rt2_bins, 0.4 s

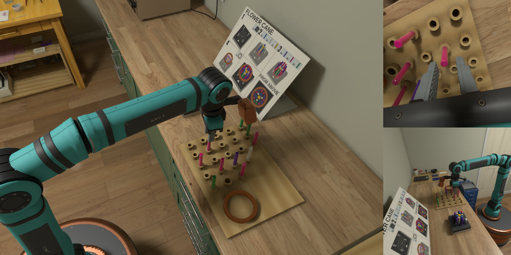R 646 198 111, 0 0 -100, 0 100 0, 28. Camera 444 -363 861, 15 62 -77, 97 -24 0

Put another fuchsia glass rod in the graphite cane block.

0 128 127 124 128 128 128 191
